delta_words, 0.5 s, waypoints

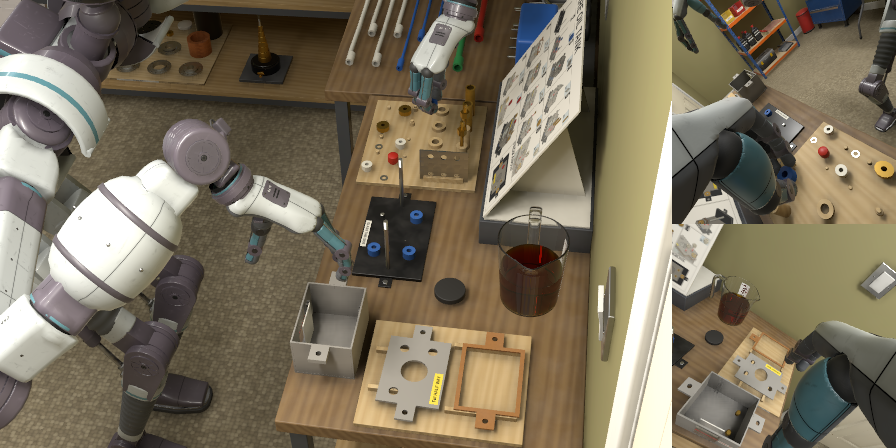R -142 1119 1081, 0 100 0, 98 0 -20, 119, tips 21 -14 152, 30 130 154, 6 130 155. L 98 1240 1619, 0 100 1, 54 0 84, 15, tips 21 -40 153, 33 -76 155, 9 -75 154. Base. Camera 2238, -5 70 72, 100 7 0

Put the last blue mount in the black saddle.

R down 1t500500500 L left 65 up 13 near 106 ccw 9 close 15t501484495i499508497m499508497 B500500500
